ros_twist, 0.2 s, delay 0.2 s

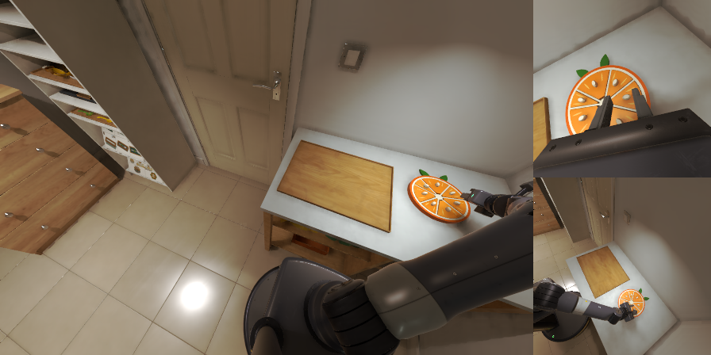R 614 -422 97, 67 -14 -73, -21 -98 0, 37. Base. Camera 9 179 700, 54 22 -81, 38 -92 0

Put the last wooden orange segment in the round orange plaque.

twist: {linear: {x: -0.101, y: 0.033, z: 0.094}, angular: {x: -0.01, y: -0.01, z: -0.01}}
gripper: {position: 0.091}
cmd_vel: {linear: {x: 0.000, y: 0.000}, angular: {z: 0.00}}
